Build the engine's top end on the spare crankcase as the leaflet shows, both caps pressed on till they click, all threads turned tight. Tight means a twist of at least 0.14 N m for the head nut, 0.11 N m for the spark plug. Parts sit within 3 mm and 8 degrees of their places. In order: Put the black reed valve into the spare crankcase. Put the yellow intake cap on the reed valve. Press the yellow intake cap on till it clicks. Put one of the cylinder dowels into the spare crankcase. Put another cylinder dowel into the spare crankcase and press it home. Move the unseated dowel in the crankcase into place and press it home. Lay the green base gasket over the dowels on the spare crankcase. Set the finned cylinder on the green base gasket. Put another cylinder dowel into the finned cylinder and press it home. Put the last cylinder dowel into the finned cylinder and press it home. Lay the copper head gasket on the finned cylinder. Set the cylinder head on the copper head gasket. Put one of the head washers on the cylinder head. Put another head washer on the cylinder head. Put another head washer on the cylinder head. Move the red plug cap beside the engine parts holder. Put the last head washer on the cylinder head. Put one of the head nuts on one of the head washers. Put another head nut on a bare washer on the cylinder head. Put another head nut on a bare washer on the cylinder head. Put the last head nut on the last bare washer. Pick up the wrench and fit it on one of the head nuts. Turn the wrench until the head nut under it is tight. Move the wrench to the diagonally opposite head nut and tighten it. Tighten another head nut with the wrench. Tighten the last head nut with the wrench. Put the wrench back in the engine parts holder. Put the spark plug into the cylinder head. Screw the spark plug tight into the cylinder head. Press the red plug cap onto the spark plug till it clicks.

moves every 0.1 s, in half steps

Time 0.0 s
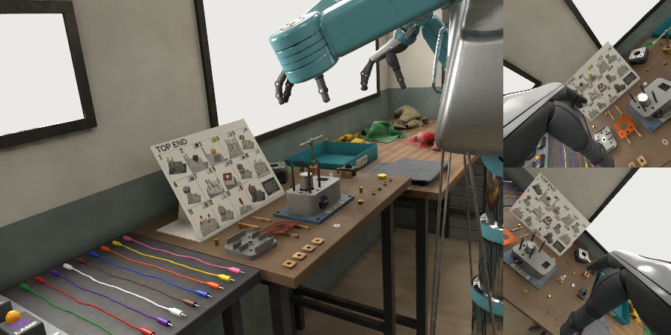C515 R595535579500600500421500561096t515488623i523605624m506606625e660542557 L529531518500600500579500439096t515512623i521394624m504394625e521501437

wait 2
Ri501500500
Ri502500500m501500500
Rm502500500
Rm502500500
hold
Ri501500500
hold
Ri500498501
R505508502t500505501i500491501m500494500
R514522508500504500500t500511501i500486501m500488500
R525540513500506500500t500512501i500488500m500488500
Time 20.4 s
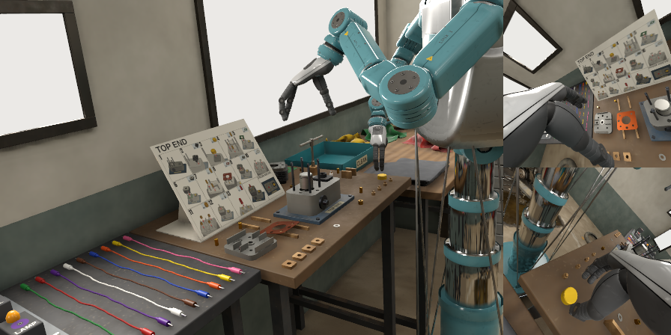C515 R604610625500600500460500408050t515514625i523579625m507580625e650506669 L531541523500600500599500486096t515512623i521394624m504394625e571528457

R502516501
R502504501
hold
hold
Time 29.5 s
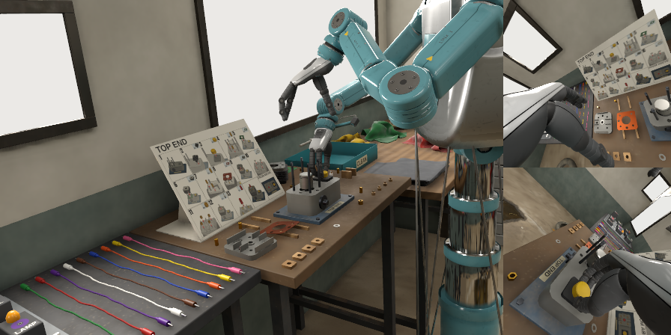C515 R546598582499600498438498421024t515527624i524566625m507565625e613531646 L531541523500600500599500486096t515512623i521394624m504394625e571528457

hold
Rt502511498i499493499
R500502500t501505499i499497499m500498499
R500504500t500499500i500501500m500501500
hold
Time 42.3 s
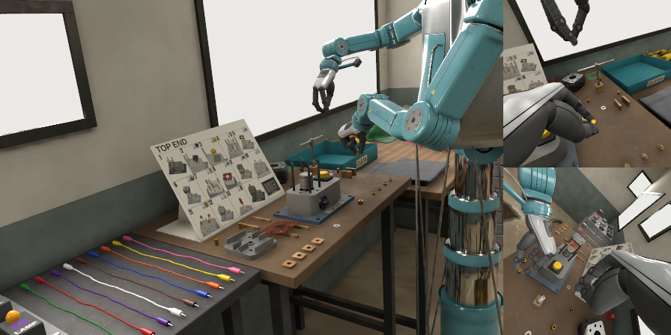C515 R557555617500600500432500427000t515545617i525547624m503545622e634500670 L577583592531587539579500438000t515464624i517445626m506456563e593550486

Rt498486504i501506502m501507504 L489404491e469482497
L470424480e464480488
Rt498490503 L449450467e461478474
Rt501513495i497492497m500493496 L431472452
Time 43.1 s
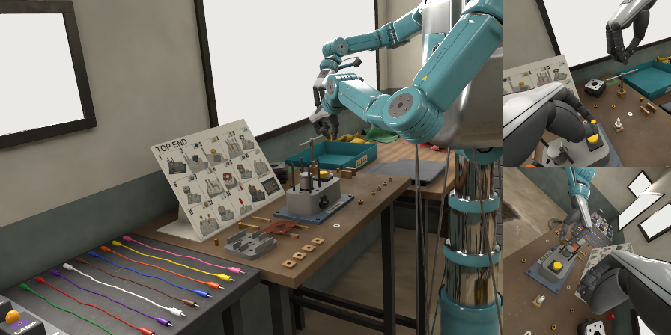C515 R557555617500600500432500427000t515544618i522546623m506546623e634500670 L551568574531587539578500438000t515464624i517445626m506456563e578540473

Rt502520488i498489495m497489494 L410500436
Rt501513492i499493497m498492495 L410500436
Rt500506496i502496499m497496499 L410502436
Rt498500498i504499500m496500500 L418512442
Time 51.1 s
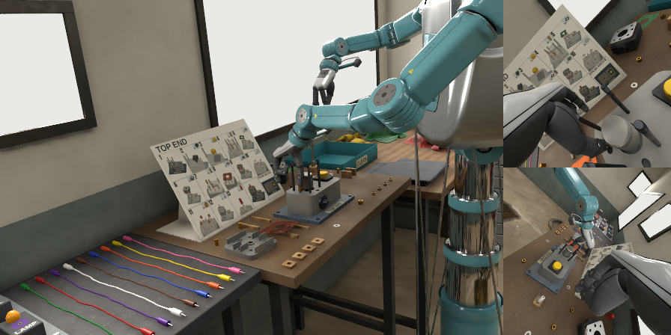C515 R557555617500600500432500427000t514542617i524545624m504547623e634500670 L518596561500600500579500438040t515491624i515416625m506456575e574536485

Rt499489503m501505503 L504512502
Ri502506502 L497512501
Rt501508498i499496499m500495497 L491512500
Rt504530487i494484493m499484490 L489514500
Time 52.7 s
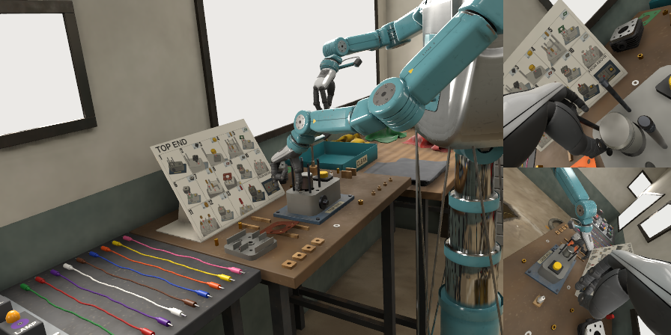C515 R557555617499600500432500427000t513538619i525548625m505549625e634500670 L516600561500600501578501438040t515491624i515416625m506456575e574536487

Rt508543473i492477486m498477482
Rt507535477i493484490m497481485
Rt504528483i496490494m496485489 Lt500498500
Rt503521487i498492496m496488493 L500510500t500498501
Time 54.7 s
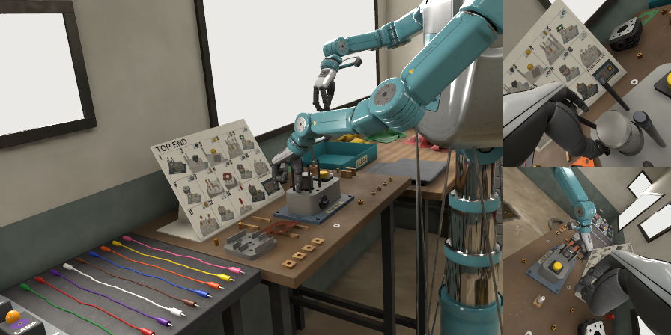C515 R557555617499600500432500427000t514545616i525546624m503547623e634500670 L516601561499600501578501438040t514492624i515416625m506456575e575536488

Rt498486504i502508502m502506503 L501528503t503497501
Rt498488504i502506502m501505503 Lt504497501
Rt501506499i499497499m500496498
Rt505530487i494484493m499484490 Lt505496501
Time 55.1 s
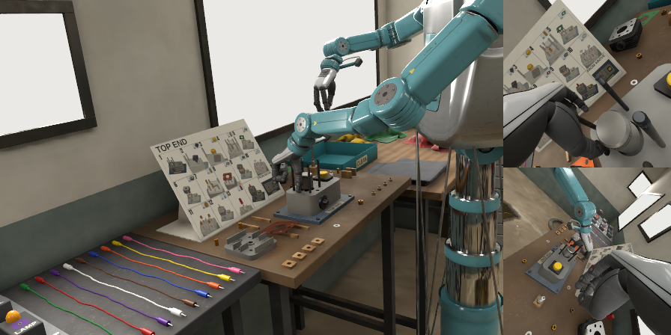C515 R557554616499600500432500427000t513538618i526550625m505549625e634500670 L516601562499600501578501438041t513492624i515416625m506456575e575536488

Rt508544474i491476487m498477483
Rt506534478i493484490m498482486
Rt503526484i495490494m496486490
Rt502520488i497491495m497489493 L503532503t506496502
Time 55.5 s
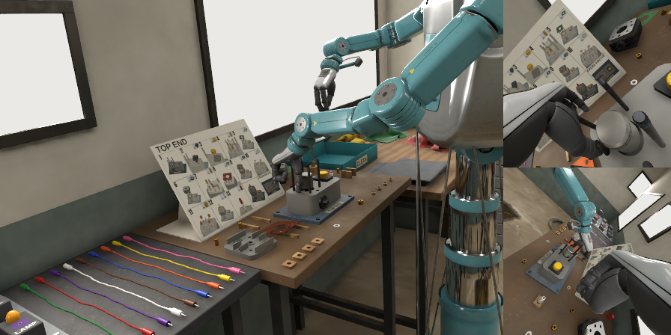C515 R557554616499600500432500427000t515545618i521547624m507547623e634500670 L516601562499600501578501437041t513492624i515416625m506456575e575536488

Rt501513491i500493497m498491495 L505534504t506495502
Rt500507495i503495499m497496498 L505534502
Rt499500499i504499501m497500501 Lt507495501
Rt498492501i501505502m497503503 Lt507495501
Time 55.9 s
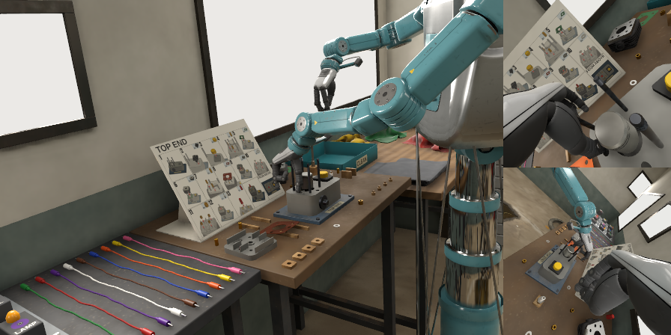C515 R558554617499600500432500427000t514543617i525547625m505547624e634500670 L517601562499600501578501437040t512491624i515416625m506456575e575536488

Rt498488503i501507502m500505504
Lt508494501
Rt501507498i499497499m500496497 L501524498
Rt504529487i495486493m499485489 L499508497e496498494
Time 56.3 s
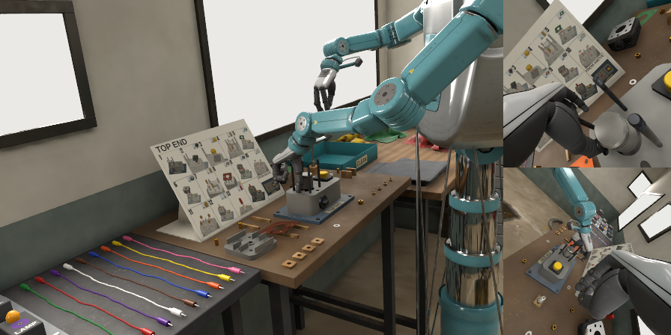C515 R557555617499600500432500427000t514539618i525548625m505548625e634500670 L517601562500600500578500437039t512490624i515416625m506456575e575536488

Rt508543474i493478487m498477483 L499492497
Rt506534478i494484489m497482486 L498472499
Rt504527483i496490494m496485490 L498460499
Rt503521487i498491495m497488493 L499462497t500501500
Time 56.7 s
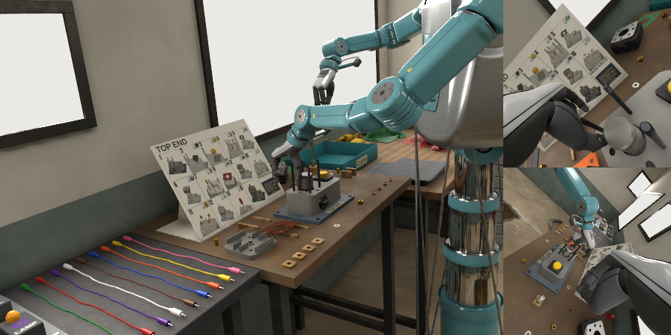C515 R557555617500600500432500427000t514544618i520546624m507547623e634500670 L516595561500600500578500438034t519485625i515416625m506456575e573535485

Rt502514491i501493497m498491495 L500476500t497504499
Rt501508495i504495499m497496498 L500490500t496505499
Rt501501498i506500500m497499500
Rt498493501i502506502m498503502
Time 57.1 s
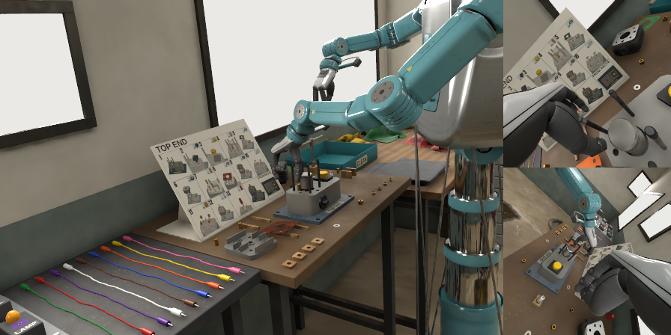C515 R557555617500600500432500427000t514544617i525546624m504547623e634500670 L516593561500600500579500438039t516490624i515416625m506456575e573535484

Rt498488503i502508503m500505504
L502504501
Rt501506499i498496499m500496498 L507514499
Rt505529487i494483492m499484489 L510522498
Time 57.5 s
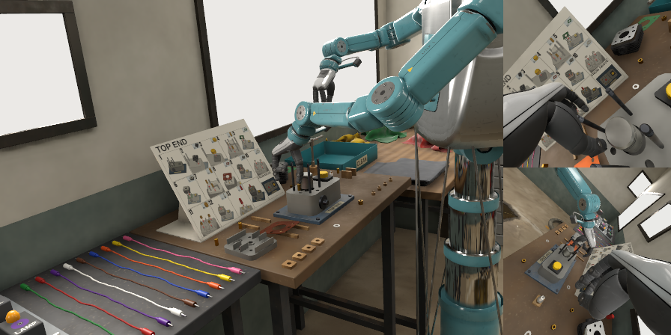C515 R557555617500600500432500427000t513538618i526550626m505549625e634500670 L517595561500600500579500438039t516491624i515416625m506456575e573535484

Rt508543474i491475486m498477482 L508522497
Rt506534478i493484490m497481486 L503518499
Rt504527483i496490494m496486490 L496512500
Rt502521487i497491495m497489493 L491510500
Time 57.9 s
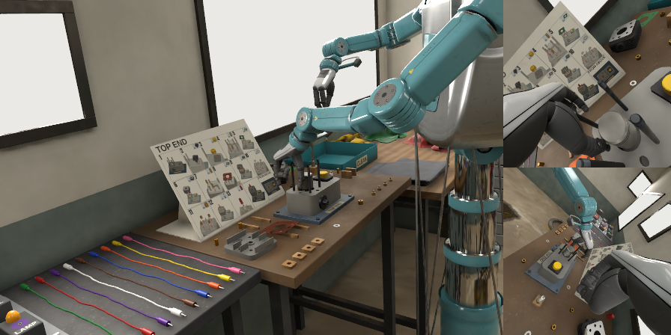C515 R557555617500600500432500427000t514544618i520547624m507547623e634500670 L517598561500600500579500438039t516491624i515416625m506456575e574536485

Rt502514491i500493497m498491495 L488506501
Rt501508495i504495499m497496498 L488506501
Rt500500498i504500500m496499500
Rt498493501i502505502m498503502
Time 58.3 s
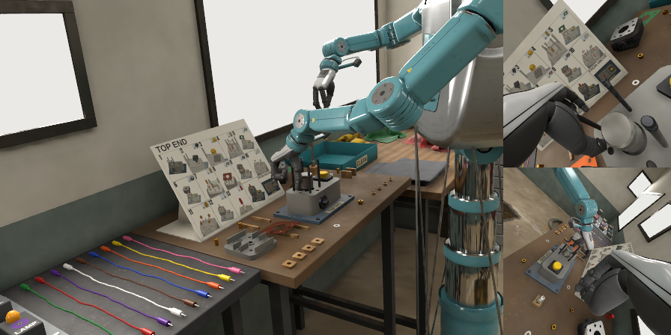C515 R557555617500600500432500427000t514543617i524546624m504547623e634500670 L516599561500600500579500438040t516491624i515416625m506456575e574536486

Rt498487503i502507502m500505504
hold
Rt501506499i499498499m500496498
Rt504530487i495486493m499484489 L500504500t499500500
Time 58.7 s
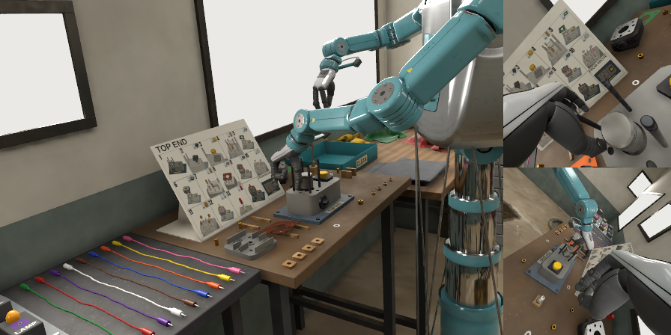C515 R557555617500600500432500427000t513538619i524546624m504549625e634500670 L516599561500600500579500438040t515491624i515416625m506456575e574536486

Rt508544474i492479487m498477482 L501510498
Rt507535477i494486490m497482486 L503510499
Rt505528482i497491494m496485489
Rt504521487i498494496m496488492 L499502502
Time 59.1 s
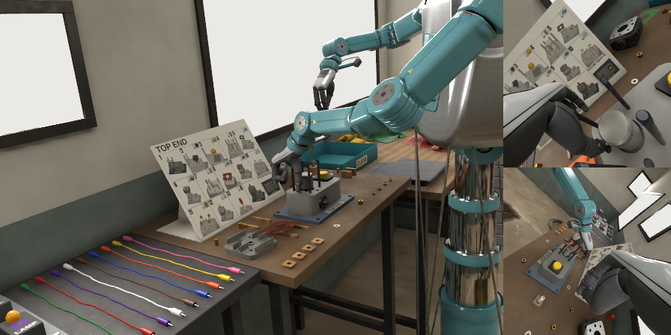C515 R557555617500600500432500427000t512545617i520544622m507549624e634500670 L516600561500600500579500438040t515491624i515416625m506456575e574536486

Rt503514492i501496499m498490495
Rt503506495i505498500m496494497
Rt502499499i505502502m496497500 L499502502
Rt501492502i503507503m497501501 L499508502t501499500
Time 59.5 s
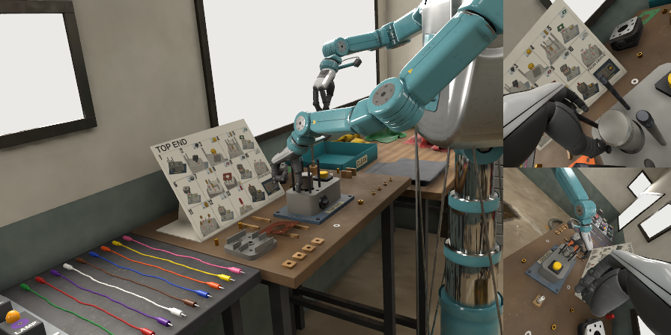C515 R557555617500600500432500427000t512543616i524545624m504549625e634500670 L516601561500600501578500438040t514491624i515416625m506456575e574536486

Rt500488503i503509503m501503502 L501510503
Rt500491503i501505502m501502502 L501508503
Rt502515494i496491496m500491494
Rt506536481i493481490m498480486
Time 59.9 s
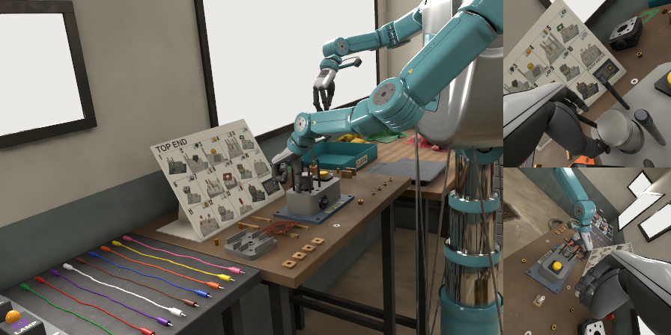C515 R557555617500600500432500427000t513542617i524545624m504547624e634500670 L516601561500600501578501438040t514491624i515416625m506456575e574536487

Rt508540475i492479487m498479483 Lt502499501
Rt505530482i496485491m499484488
Rt503523486i498487493m497487492 L501508503
Rt502517490i499491496m497491495 L500512504
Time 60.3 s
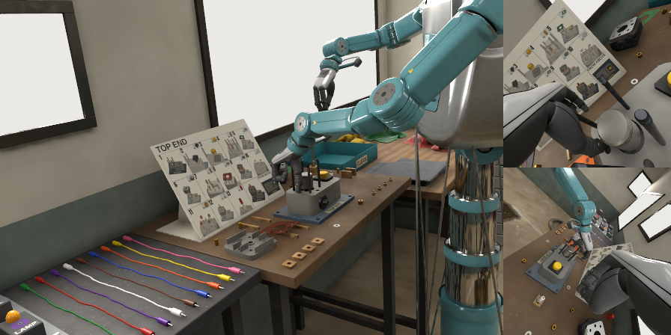C515 R557555617499600500432500427000t515545618i520548624m507546623e634500670 L516601561500600501578501438040t514491625i515416625m506456575e574536487

Rt501510493i501493497m497494497 L502518505
Rt499504496i502497499m497498499
Rt497496500i500503502m498501502 L503520503t503498500
Rt498487504i501507503m502506504
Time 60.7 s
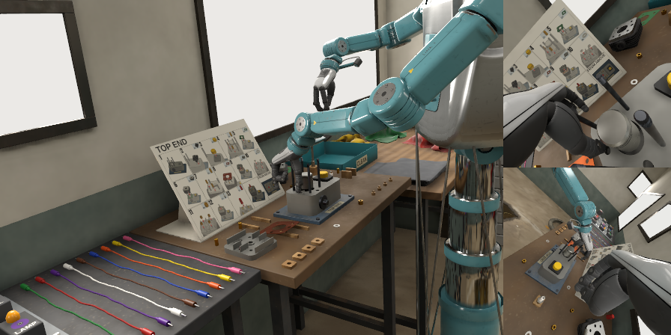C515 R557555617499600500432500427000t515544616i526548625m504546624e634500670 L516601561500600501578501438040t513491624i515416625m506456575e574536487

Rt497486504i501506502 Lt504498500
Ri500503501
Rt501510497i497493498m500494497 L503520503t505498501
Rt505532486i494482492m499484489 L504524506
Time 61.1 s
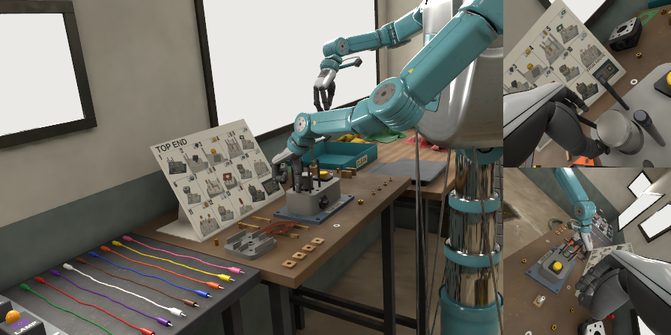C515 R557555617499600500432500427000t513539618i524548625m505547624e634500670 L516601561500600501578501438041t513492624i515416625m506456575e574536487

Rt508544474i492476486m498478483 L506528507
Rt506535478m497481486 L506530507t506497501
Rt505528482i500483490m497485489
Rt504521486i499489494m497488492 Lt509496501
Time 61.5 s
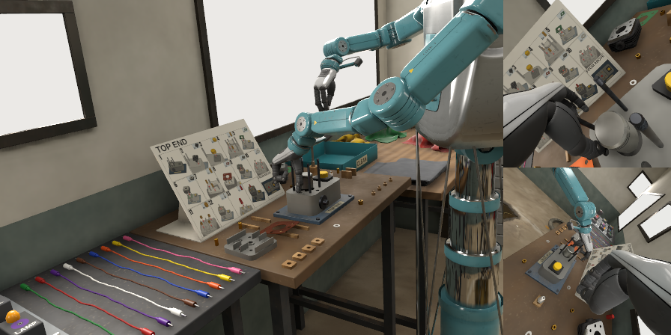C515 R557554616499600500432500427000t514544618i521546623m507547623e634500670 L517601562499600501578501437041t511492624i515416625m506456575e574536488

Rt502515491i500493497m498491495 Lt510496501
Rt501508495i502496499m497495498 Lt511496501
Rt500501499i503500501m496499500 Lt512496501
Rt499493501i501505502m497502502 L503532503
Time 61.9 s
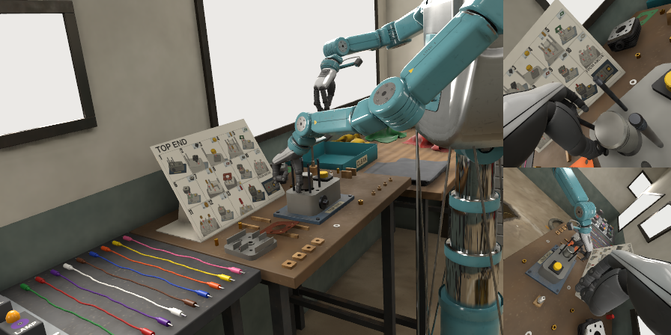C515 R557554616499600500432500427000t514543617i524547625m504548624e634500670 L517601562499600500578501437041t511492624i515416625m506456575e574536488

Rt499488503i502507502m500505503 L503534503t513495501
Rt499491502i501504501m501503501
Rt502515494i497491496m500491494 Lt513494501
Rt506537481i493480490m499480486
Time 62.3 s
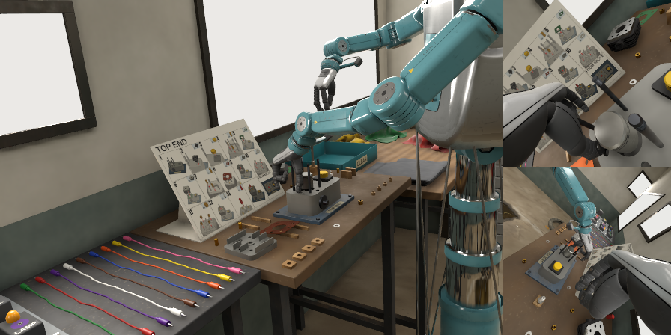C515 R558554616499600500432500427000t513537618i525549625m504549625e634500670 L517601562499600500578501437041t511492624i515416625m506456575e574536488

Rt508540475i492478487m499479484
Rt505527484i495484491m499486490 Lt513493501
Rt503519488i497487493m498488492 L502528501
Rt501512493i498490496m498492496 L501516498
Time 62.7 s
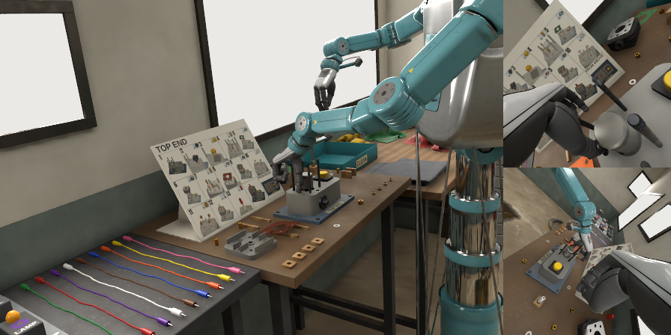C515 R557555617499600500432500427000t516547616i521550625m506544622e634500670 L517601562499600500578500437040t513491624i515416625m506456575e574536488

Rt500506495i500492497m498496498 L500500496t512493501
Rt498500498i501494498m497500501 L499482493
Rt496493501i499502501m498503502 L497464497
Rt497485504i501506502m501507504 L499458497t502498500
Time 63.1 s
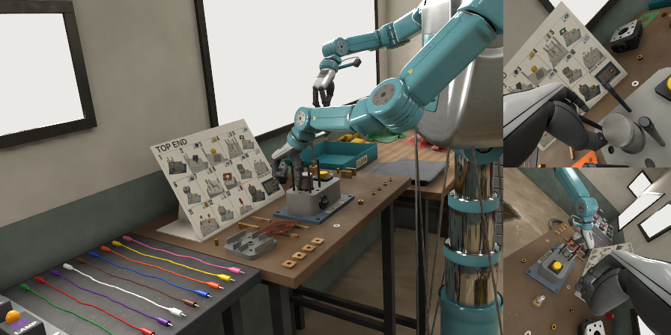C515 R557555617500600500432500427000t515545616i526549625m504545623e634500670 L516596561500600500578500438034t524485625i515416625m506456575e574536485

Rm501507504 L501466498t494504500
Rt497489504i500502501 L500482500t492505499
Rt501508498i498495498m500495497 Lt493505499
Rt504530487i494485493m499485490
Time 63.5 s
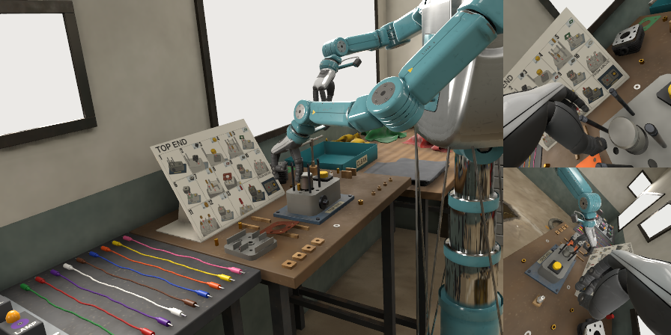C515 R557555617500600500432500427000t513538618i524548625m505547624e634500670 L516593561500600500579500438039t516490624i515416625m506456575e573535484

Rt508543474i492477487m498478483
Rt506535478i495482489m497482486
Rt504528483i497485491m496485490 L503508499
Rt503521487i498490494m497489493 L508518501
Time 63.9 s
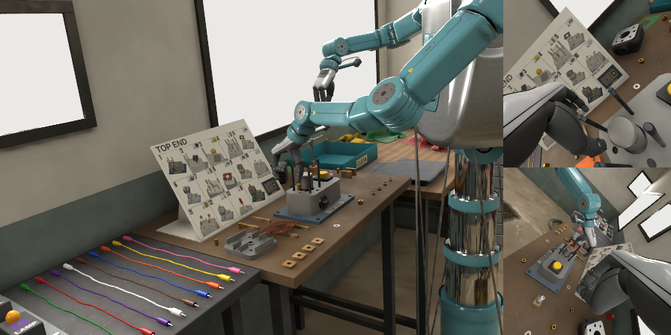C515 R557555617500600500432500427000t514544618i522546624m507547623e634500670 L517594561500600500579500438039t516491624i515416625m506456575e573535484

Rt502515491i500493497m498492495 L510524502
Rt500508495i502496499m497496498 L505522502
Rt499500498i502500500m496499500 L499516502
Rt498493501i501505502m497503502 L494512499
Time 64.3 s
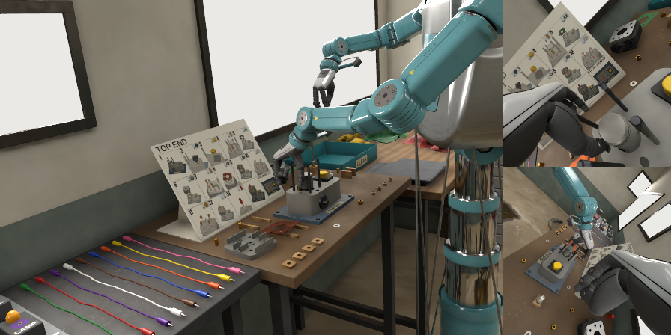C515 R557555617500600500432500427000t514543617i525547624m504547624e634500670 L518598561500600500579500438040t516491624i515416625m506456575e575537485

Rt498488503i501507503m500505504 L489508500
Rm501504503 L487506501
Rt501507498i498495498m500496497 L491504500
Rt505530487i494484492m499484489 L496502500
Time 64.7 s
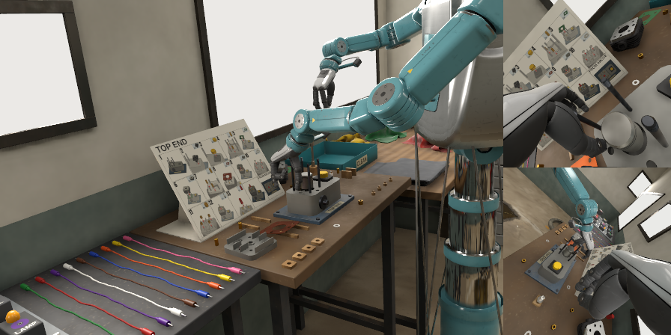C515 R557555617500600500432500427000t513538618i524546624m504548624e634500670 L516599561500600500579500438040t516491624i515416625m506456575e574536486

Rt508544474i492478487m498477483
Rt507535477i495483489m497482486
Rt506529483i498487492m496485490
Rt504522486i499492495m496488492 L500502500
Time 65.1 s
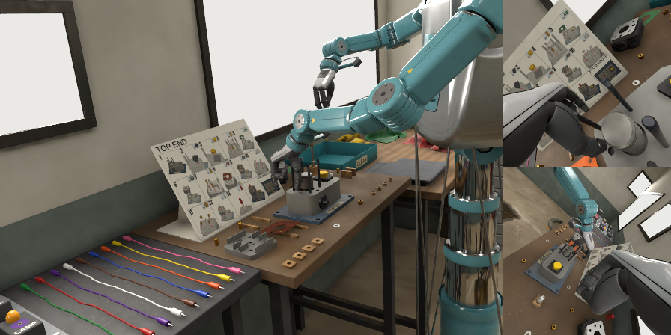C515 R557555617500600500432500427000t513544618i521545623m507548624e634500670 L516599561500600500579500438040t515491624i515416625m506456575e574536487

Rt503515491i501495498m498491495 L500506500
Rt502508495i504496499m496495497 L500510500
Rt502501498i506501501m496499500 L502508501t499500500
Rt500493501i502506502m498502501 Lt499500501
